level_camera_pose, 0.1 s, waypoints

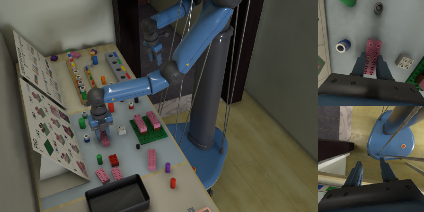R -16 968 1456, 14 98 13, 68 0 -73, 46. L -244 1035 962, 0 100 0, 90 0 43, 30. Base. Camera 1056, 0 67 75, 100 0 0
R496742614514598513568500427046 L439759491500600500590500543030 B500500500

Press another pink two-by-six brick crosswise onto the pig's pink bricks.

L442749493500600500596500526000
